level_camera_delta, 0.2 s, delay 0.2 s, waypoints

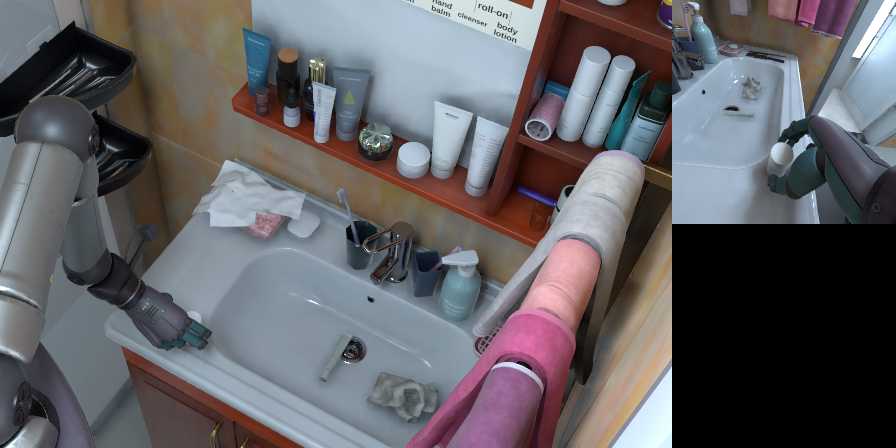R -198 1377 797, 30 91 30, 71 0 -70, 49, tips 15 15 124, 24 79 126, 7 78 125, -10 40 66, -21 39 60. Camera 1542, 3 80 60, 100 -4 0

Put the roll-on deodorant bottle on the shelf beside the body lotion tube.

R500500500500500500488t499505500i500493500m500494500r500500500l500500500
